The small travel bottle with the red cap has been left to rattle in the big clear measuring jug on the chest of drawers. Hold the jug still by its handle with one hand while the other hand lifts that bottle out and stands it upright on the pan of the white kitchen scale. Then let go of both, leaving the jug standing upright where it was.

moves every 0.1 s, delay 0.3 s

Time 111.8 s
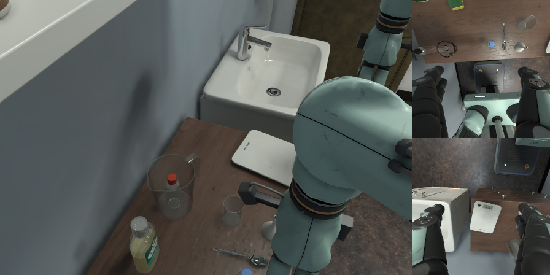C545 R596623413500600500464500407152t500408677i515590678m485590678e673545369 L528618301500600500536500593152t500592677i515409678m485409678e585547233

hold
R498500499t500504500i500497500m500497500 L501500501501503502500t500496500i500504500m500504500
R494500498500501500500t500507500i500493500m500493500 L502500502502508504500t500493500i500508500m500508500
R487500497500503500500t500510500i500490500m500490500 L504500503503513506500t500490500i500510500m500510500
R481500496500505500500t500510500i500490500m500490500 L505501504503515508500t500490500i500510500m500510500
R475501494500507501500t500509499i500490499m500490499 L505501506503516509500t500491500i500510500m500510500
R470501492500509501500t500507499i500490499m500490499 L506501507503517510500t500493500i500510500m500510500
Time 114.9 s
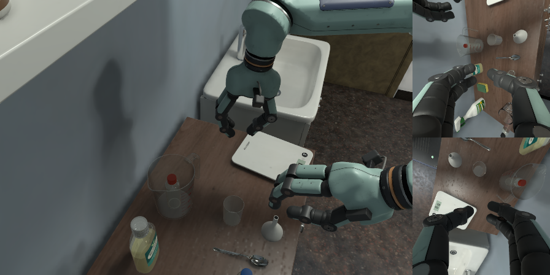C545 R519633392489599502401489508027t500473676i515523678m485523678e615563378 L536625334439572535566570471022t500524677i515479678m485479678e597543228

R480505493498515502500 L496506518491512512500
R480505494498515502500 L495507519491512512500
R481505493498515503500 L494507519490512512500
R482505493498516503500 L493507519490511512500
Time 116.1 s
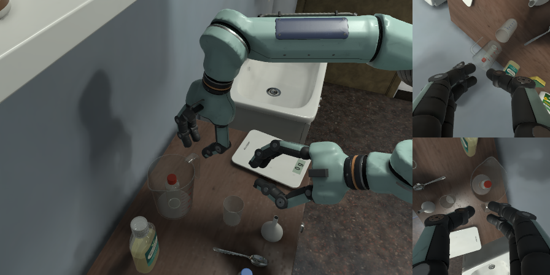C545 R495639384481598504430483570026t500475676i515523678m485523678e597574370 L529634359427553542499561421020t500522677i515479678m485479678e591548255

R486505493497515503500 L488512522487509511500
R486505494497516503500e492508497 L486513522487509511500
R488505495497516503500e493507498 L485515524486509511500
R488505496497515503500 L484518524486509511500
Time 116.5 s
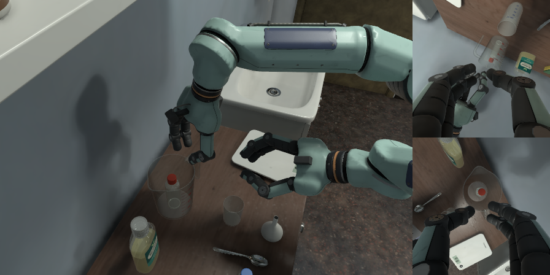C545 R488641381478597505449484584026t500475676i515523678m485523678e592578367 L524639368424549544478544413020t500522677i515479678m485479678e590552266

R489505495497514504500 L485520524487509510500
R490505495497515504500 L484521523487508509500
R492503495496515504500 L485520519489507508500
R493503496497513504500 L489518515492506506500
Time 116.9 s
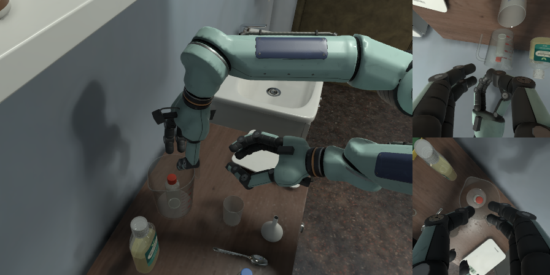C545 R483643379475597506470487594026t500475676i515523678m485523678e589581365 L517646379422545544461521410020t500522677i515479678m485479678e588559278

R495502497497511504500 L492514510494504504500
R497501498498509504500 L495510506496502502500
R499500500499506503500 L498506504
hold
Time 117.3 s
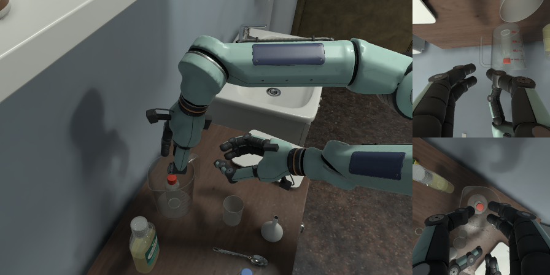C545 R479645377471595507490490599026t500475676i515523678m485523678e588582364 L512654386422544545451503413020t500522677i515479678m485479678e587567289

R500500499
hold
hold
R500502501 L497503501
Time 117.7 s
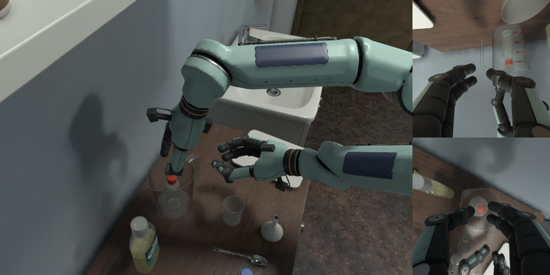C545 R479645377468595507498491600026t500475676i515523678m485523678e589580364 L511656388422544545450500413020t500522677i515479678m485479678e586569291

R499506501 L493506502
R497512502 L487511505
R496515502 L483514508500501500500
R496516502 L482516509
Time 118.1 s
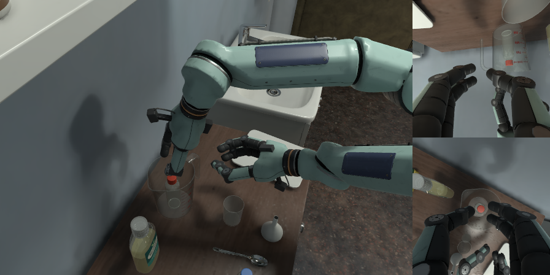C545 R479646377468595507498491600026t500475676i515523678m485523678e589580364 L510657388422544545450500413020t500522677i515479678m485479678e586569292

R497516501499501500500 L482514509
R498514501 L484511509
R498512501 L485508508
R499510501 L487506506500500501500
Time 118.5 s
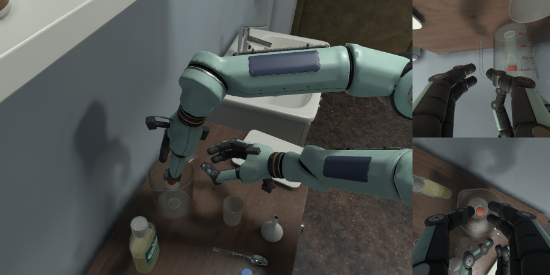C545 R477652378469595507498492600026t500475676i515523678m485523678e588582365 L503663391422544545450500413020t500522677i515479678m485479678e582575295

R499508500 L491505505
R499505500 L494504504
R500503500 L496502503
R500501500
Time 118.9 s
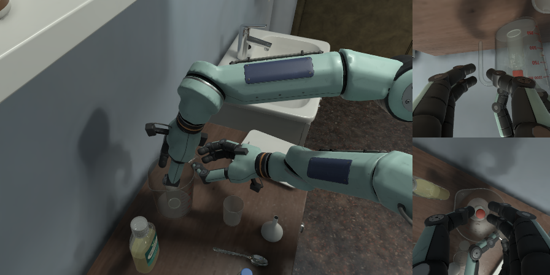C545 R476657379468595507499492600026t500475676i515523678m485523678e587584365 L497666395422544545450500413020t500522677i515479678m485479678e578581298

hold
hold
hold
R500506500t500501500i500499500m500499500 L499500499500502500500t500497500i500502500m500502500
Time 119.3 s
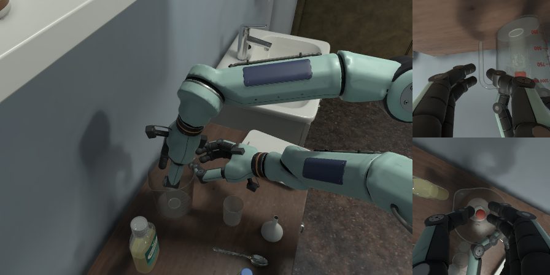C545 R476658379468595507499492600026t500475676i515523678m485523678e586585366 L496667396422544545450500413020t500522677i515479678m485479678e577583299

R500512500501500500500t500505500i500496500m500496500 L499500499500504499500t500494500i500505500m500505500
R500510500 L499501498500505499500t500494500i500505500m500505500
Rt500505500i500496500m500496500 L500501499500505500500t500494500i500505500m500506500
Rt500505500i500496500m500500501 L500500499500503500500t500494500i500506500m500506500
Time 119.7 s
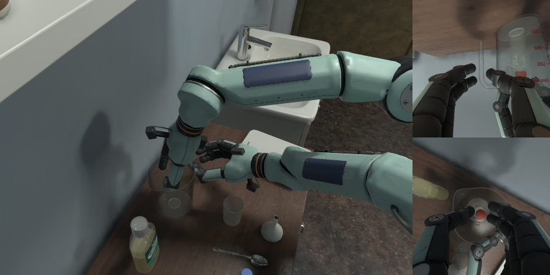C545 R476661379469595507499492600024t500476676i515522678m485522678e586585366 L495667396423544547448500415016t500520677i515481678m485481678e576582298

Rt500499500i500496500m500501500 Lt500494500i500505500m500501500
Ri500496501 Lt500499499i500506500
Ri500496501 Lt500496498i500502499m500505498
Ri500495500 Lt500492496i500505497m500508497
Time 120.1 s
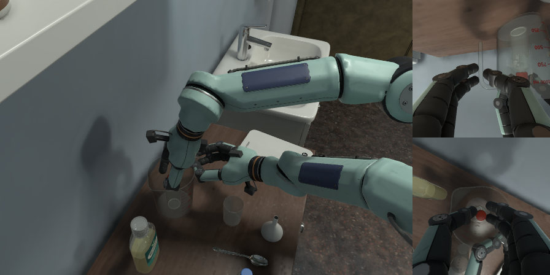C545 R476662379468595508499491600017t500480677i515517678m485522679e586585366 L495667395426544551444500417006t500514678i515486679m485485679e574582296

Ri500494500 Lt500488495i500507496m500510496
Ri500494500 Lt500488495
Ri500494500 Lm500509497
Rt500504498i500498498m500497499
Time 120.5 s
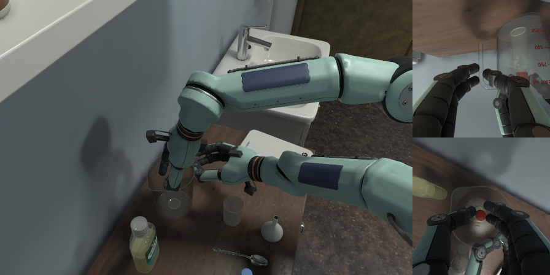C545 R476662379468595508499491600017t500478677i515513678m485521678e586585366 L495667395426544551444500417005t500514677i515487678m485485678e574582296

Rt500503500i500498499m500497500
Rt500504500i500499500m500495500
Rt500501500i500498500m500499500
Rt500504498i500496498m500496498
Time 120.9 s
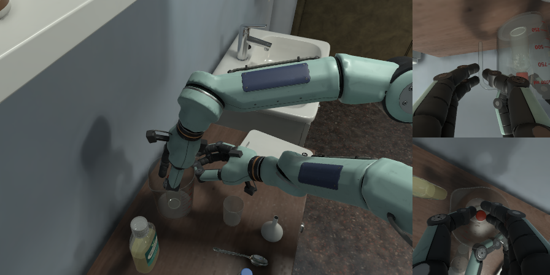C545 R476662379468595508499491600012t500480676i515507677m485521678e586585366 L495667395426544551444500417004t500513677i515487678m485486678e574582296

Rt500508496i500494497m500493497
R500498500
R500492500i500496499m500492498
R500485499t500506498m500491497
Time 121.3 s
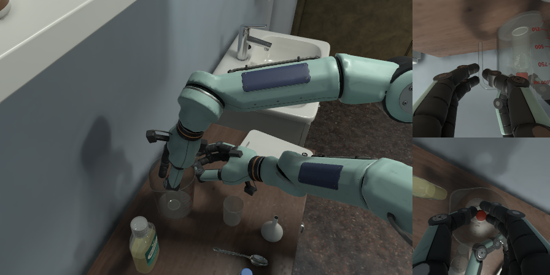C545 R476662379468595508499491600008t500482676i515504676m485521678e586585366 L495667395426544551444500417004t500513677i515487678m485486678e574582296

R501478499
R501471500
R501464501
R501457500500500501500
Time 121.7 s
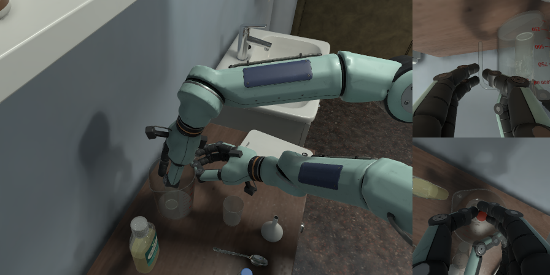C545 R476656378468595508499492600005t500483675i515500675m485521678e587584365 L495667395426544551444500417004t500513677i515487678m485486678e574582296

R502451501
R506449504501500501500
R512450508501500502500
R521455514
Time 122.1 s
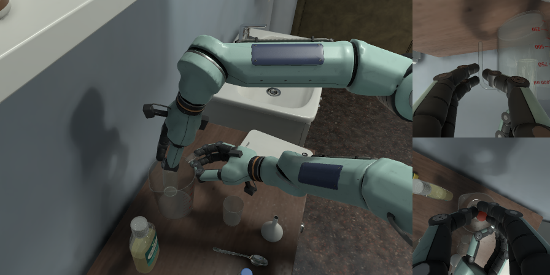C545 R477638379467594508499491600005t500483675i515500675m485521678e587581362 L495667395426544550444500417004t500513677i515487678m485486678e574582296

R531464522
R536474528500500500500
R540482531e541472524
R543489531e543475524
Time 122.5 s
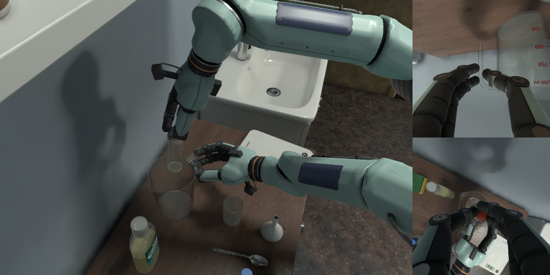C545 R485620384465593509499490600005t500483675i515500675m485521678e595573364 L495667395426544551444500417004t500513677i515487678m485486678e574582296

R544496531
R544504529
R544511528
R544518526
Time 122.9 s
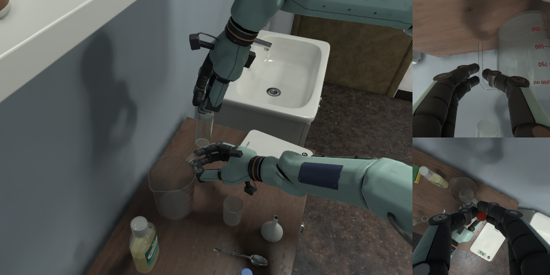C545 R501615396465593509499490600005t500483675i515500675m485521678e609564371 L495667396426544551444500417004t500513677i515487678m485486678e574582296

R542523524499500498500t500505499m500490496
R540526522
R538529521499500498500
R536530519500501498500
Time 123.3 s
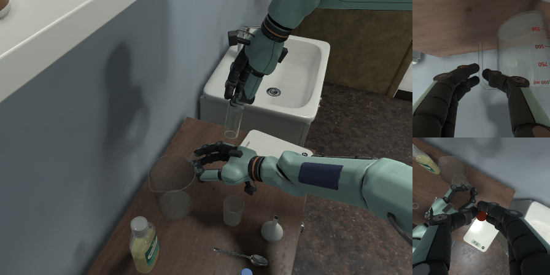C545 R522621408465593508499491600005t500483675i515500675m485521678e631555378 L495667395426544551444500417004t500513677i515487678m485486678e574582296

R533529518500500498500
R528528515
R524528514
R519528511
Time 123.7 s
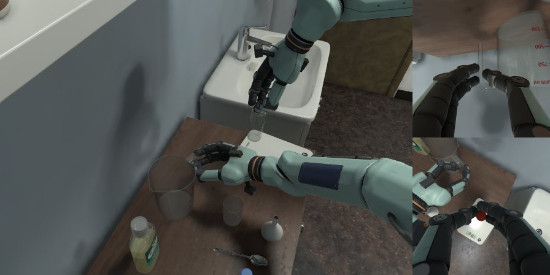C545 R535633415467594508499491600006t500482676i515500675m485520678e640553380 L495667395426544551444500417004t500513677i515487678m485486678e574582296

R514527508
R510526506
R506524504
R504520502
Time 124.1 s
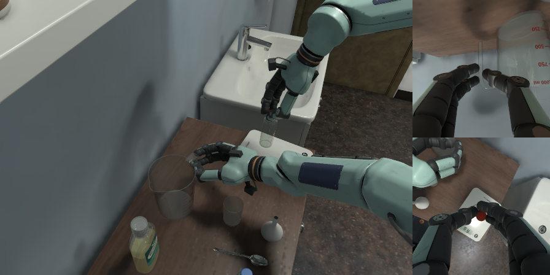C545 R545646421468594508498491600006t500482676i515500675m485520678e645553382 L495667395426544551444500417004t500513677i515487678m485486678e574582296

R502516501
R501513501
R501510500
R501506499
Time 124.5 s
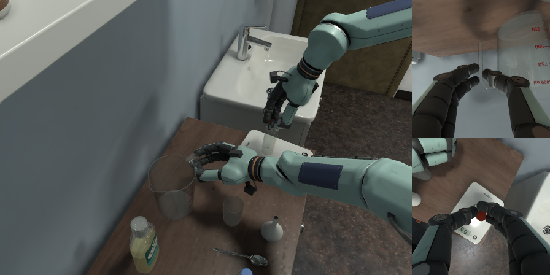C545 R547655422468594507498492600006t500482676i515500675m485520678e644554384 L495667395426544551444500417004t500513677i515487678m485486678e574582296

R500502500
hold
hold
R500500499
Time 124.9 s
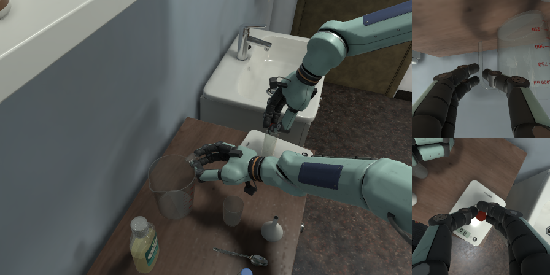C545 R548658422468594508498491600006t500482676i515500675m485520678e644554384 L495667395426544551444500417004t500513677i515487678m485486678e574582296

hold
hold
hold
hold
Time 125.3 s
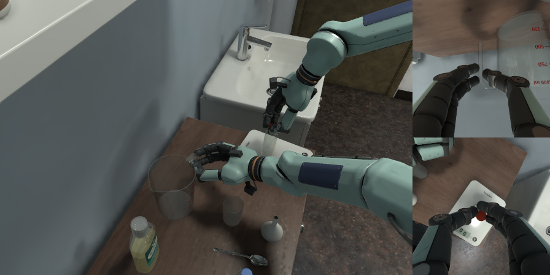C545 R548658422468594508498492600006t500482676i515500675m485520678e643555385 L495667395426544551444500417004t500513677i515487678m485486678e574582296

R499500498502500499500
R498500496503500499500
R498500494504500499500
R499500495504500499500
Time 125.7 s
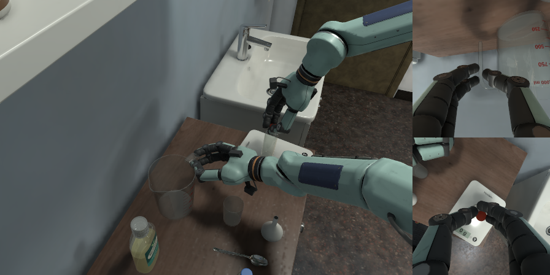C545 R548658422468594508498491600006t500482676i515500675m485520678e643555384 L495667395426544551444500417004t500513677i515487678m485486678e574582296

R499500497503500499500
R499500499
hold
hold
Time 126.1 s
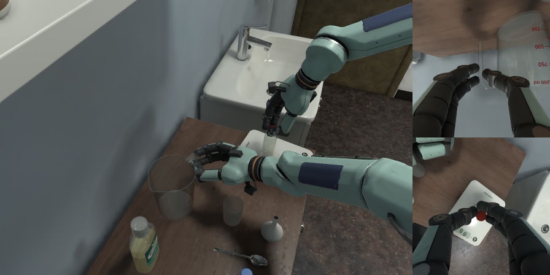C545 R547658420470594513498486599006t500482676i515500675m485520678e642554382 L495667395426544551444500417004t500513677i515487678m485486678e574582296

hold
hold
Rt500503499m500495499
Rt500501500m500499500
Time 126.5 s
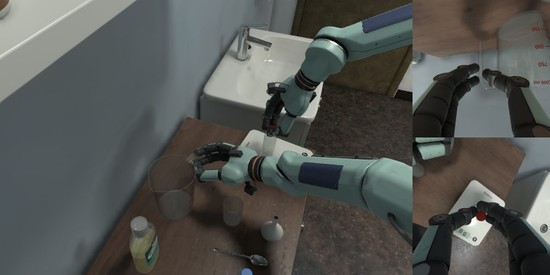C545 R547658420470594513498485599006t500482676i515500675m485520678e642554382 L495667395426544551444500417004t500513677i515487678m485486678e574582296

Rt500499500i500501500m500501500
hold
Rt500499499i500502500m500501499
Rt500499499i500502500
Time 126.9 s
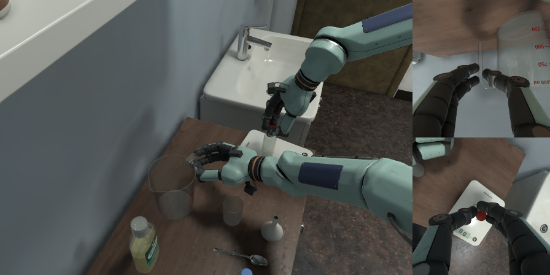C545 R547658420470594513498485599007t500481676i515500675m485522678e642554382 L495667395426544551444500417004t500513677i515487678m485486678e574582296

Rt500495500i500506501m500505500
Rt500491501i500515502m500508500
Ri500520503m500508501
Ri500519502m500504500
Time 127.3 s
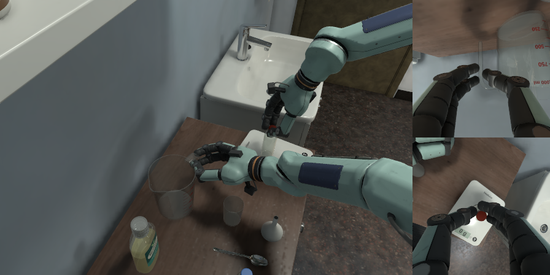C545 R547658420470594513498485599012t500479676i515503675m485523677e642554382 L495667395426544551444500417004t500513677i515487678m485486678e574582296

Rt500499500m500501500
Ri500507500m500499500
Rm500498500
Rm500497500 Lt500490496i500508497
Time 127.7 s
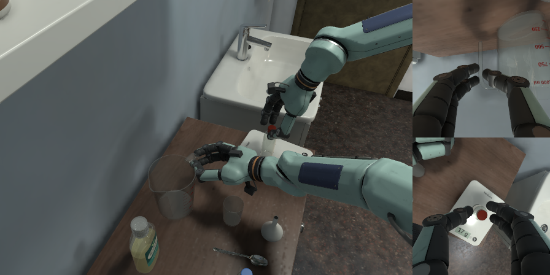C545 R547658420470594513498485599032t500471677i515522678m485530678e642554382 L495667395426544550444500417004t500513677i515487678m485486678e574582296

hold
hold
R500497500t500496500i500505500m500504500 L500500500500499500500t500495498i500504498m500505498
R501493500t500492500i500508500m500507500 L501500501500497500500t500499500i500501500m500501500
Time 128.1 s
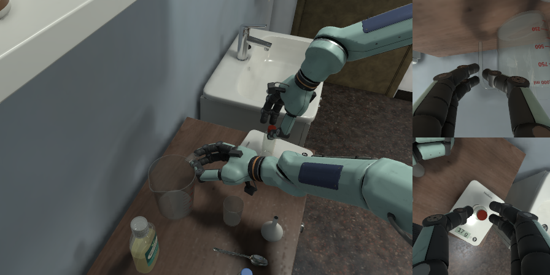C545 R547658420470594513498485599033t500472676i515526678m485528678e642554382 L495667395426544550444500417004t500513677i515487678m485486678e574582296

R501488499t500489500i500511500m500510500 L501500501500497500500t500501500i500499500m500499500
R502483499t500490500i500510500m500510500 L501500501500497500500
R504476499 L500500500500497500500t500501500i500499500m500499500
R508471498 L501499500500497500500i500499500m500499500
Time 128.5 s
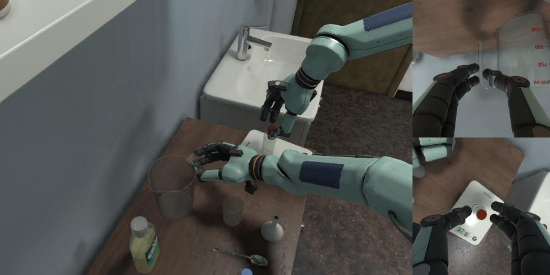C545 R547656420470594513498485599043t500466676i515532678m485532678e643553382 L496667396425544549446500416006t500514677i515487678m485485679e575582297

R512467497m500502500 L504498499500498500500t500505500i500495500m500495500
R517465496 L507496497t500509499i500493500m500493499
R522464495 L512492493t500507499m500495499
R524466494 L517489490t500503500i500497500m500499500
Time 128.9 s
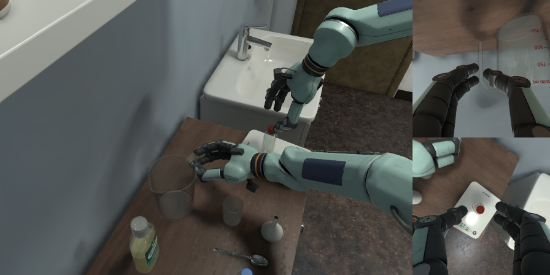C545 R550644420470594513498485599059t500459676i515540678m485540678e649550379 L496667396423544545449500414010t500517677i515485678m485483679e577583299

R523472495 L523483487
R519479496 L527480484t500499500m500501500
R514486497 L530474480
R509491498 L531471479
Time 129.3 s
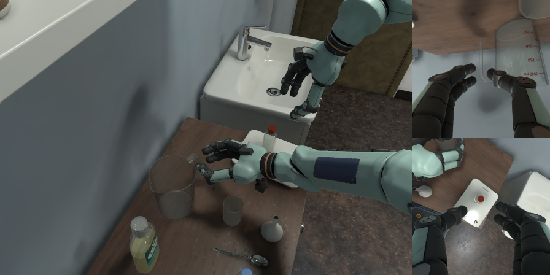C545 R558631418469594514498485599059t500458676i515540678m485540678e658548376 L501664392423544545449500414022t500523677i515479678m485478678e579578297

R505496499 L527471480
L522475484
L515482489
L509489493
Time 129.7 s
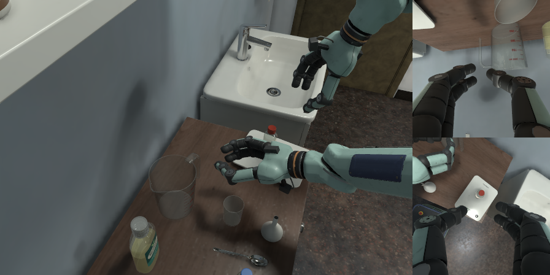C545 R564626416470594513498485599059t500458676i515540678m485540678e665546373 L514652384423544546449500414021t500522677i515479678m485479678e586566288

L504495496
hold
hold
L499499500
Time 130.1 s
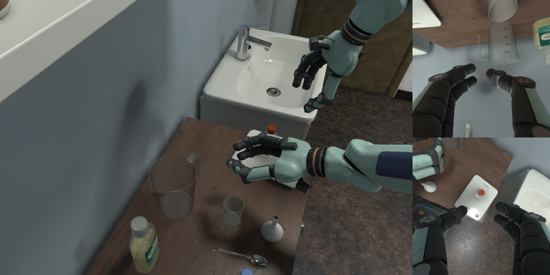C545 R564626416470594513498485599059t500458676i515540678m485540678e666546373 L520646380423544546449500414021t500522677i515479678m485479678e591559281

hold
hold
L500500500
hold
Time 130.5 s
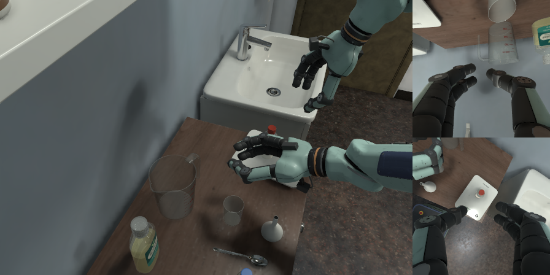C545 R564626416470594513498485599059t500458676i515540678m485540678e666546373 L520645379423544545450500414021t500522677i515479678m485479678e591559281

hold
hold
hold
hold
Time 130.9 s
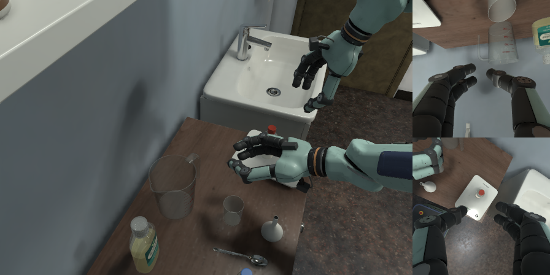C545 R564626416470594513498485599059t500458676i515540678m485540678e666546373 L520646379423544545450500414021t500522677i515479678m485479678e591559281

hold
hold
hold
hold
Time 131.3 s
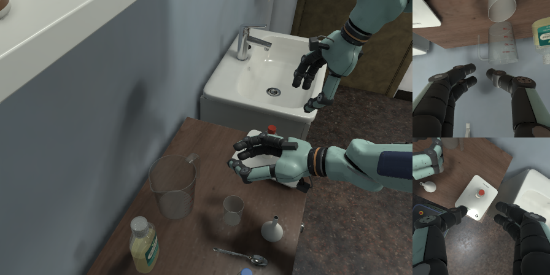C545 R564626416470594513498485599059t500458676i515540678m485540678e666546373 L520646379423544545450500414021t500522677i515479678m485479678e591559281

hold
hold
hold
hold
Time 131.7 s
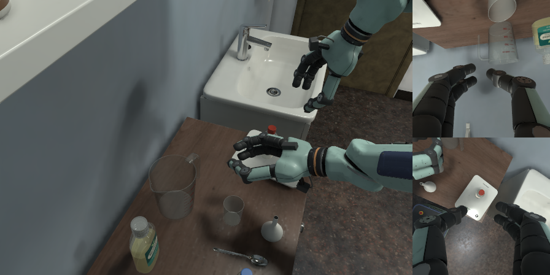C545 R564626416470594513498485599059t500458676i515540678m485540678e666546373 L520646379423544545450500414021t500522677i515479678m485479678e591559281

done
